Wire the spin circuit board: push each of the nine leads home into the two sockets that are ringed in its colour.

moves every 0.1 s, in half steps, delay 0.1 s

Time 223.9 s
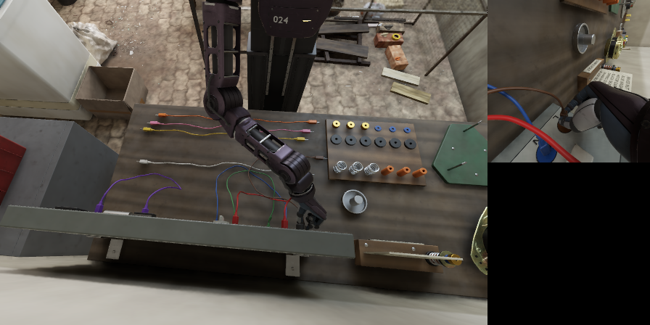C569 R539667262476566429596526492001t513530604i514549605m506538553r491537547l482535543e483630342

R499500490t501516494i502485494
Rt501518493i503483493
Rt502520492i504480492
Rt502522490i504478490
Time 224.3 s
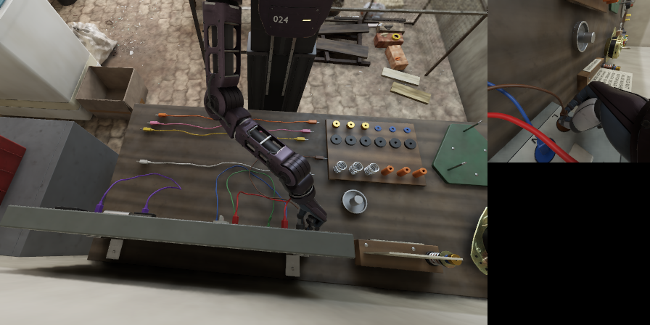C569 R539667262476566429596526492000t514531604i515549605m506538553r491537547l482535543e483630342

Rt502525489i504476488
Ri505476488
R500500497t501515494i503485494
R500500500t500503499i500497499
R500500506t500498500i499502500
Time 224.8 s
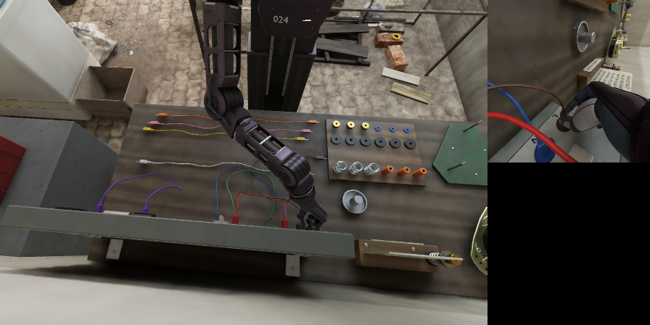C569 R539667262476566429596526492000t514531604i514549605m506538553r491537547l482535543e483630342

R501500510t500496500i499504500
R502502514497498500500
R503504524
R502504526497498500500m500500502r500500501l500500501
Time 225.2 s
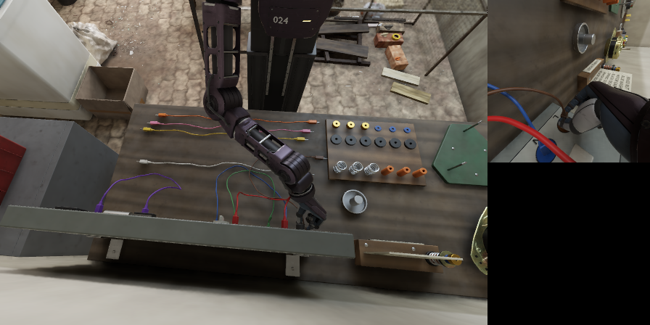C569 R539668264477565428596526492006t513527604i513553606m506538553r491537547l482535543e482632344

R501502516t500499500m500500504r500498504l501498504
Rm500499504r500497505l500499503
Rt499499500m499499506r500499504l501498505
Rr500500502
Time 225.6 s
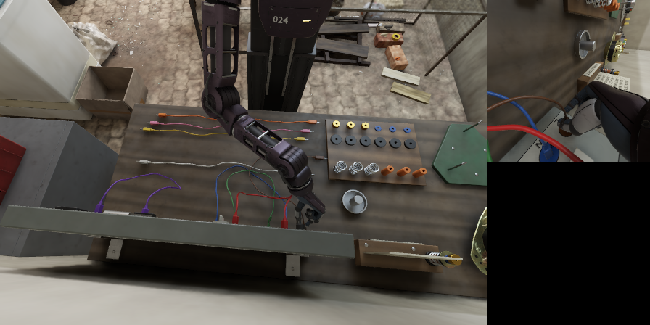C569 R539668266477565427596526493006t513526604i513554606m506537557r491534551l482534546e481633345

Rt499505500i500494500m499500505r500500504l501499504
R501496499t500505500m500500503l500500502
R502494496i501494500
Rt500504500i501493500
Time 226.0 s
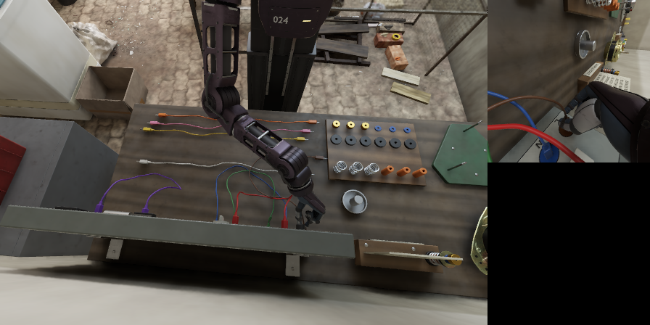C569 R539668266477565427596526493001t513530604i513549606m505537562r491534555l482533550e481632345

Rt500504500i501494499
Rt500501500i500498499
R500500497t500506498i501493498m500500499r500500499l500500499
R500500492t501509497i502490497m500500497r500500497l501500498
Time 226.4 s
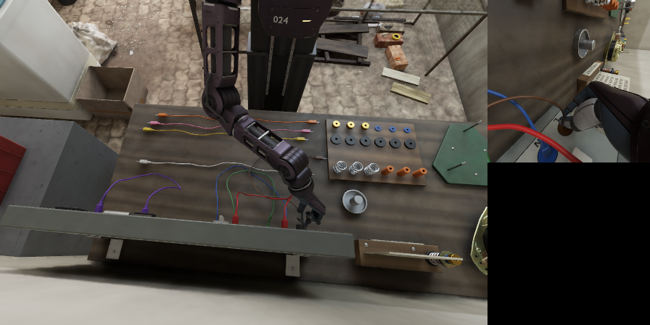C569 R539668266477565427596526493000t513530605i514546606m505537562r491534555l482533550e481632345

R500498489
R501498486m500500497l501500498
R499498484m500500497r500500498l501500498
R499498484r500500498
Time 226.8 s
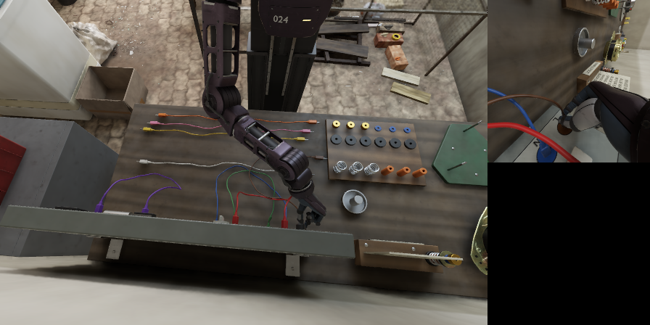C569 R539667264477565428596526493000t515531605i515545606m505537559r492534553l482533548e482631343

R499498484
R499502487m500500497r500500498l500500498
R498504489
R495502488
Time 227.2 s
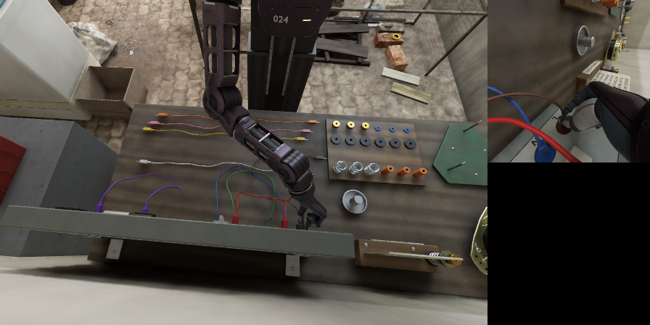C569 R539667263477565428596526493000t515531605i515545606m505537556r492534550l483533546e482631343

hold
R495500488m500501499r500501499l500501499
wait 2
R497500497
R498502504
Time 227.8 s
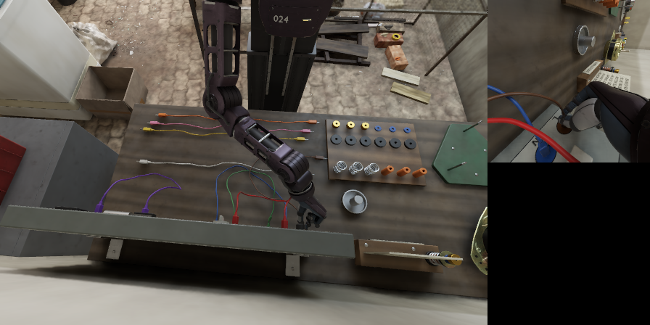C569 R539667264477565427596526493000t515532605i515546606m505538554r492535549l482534544e482631343

R500502508
R498502510r500501499l500501500
R500500508t500504499i500494498m500499502r500500501l500500501
R502496509t500497500i499503499m500499506r500498503l500499503
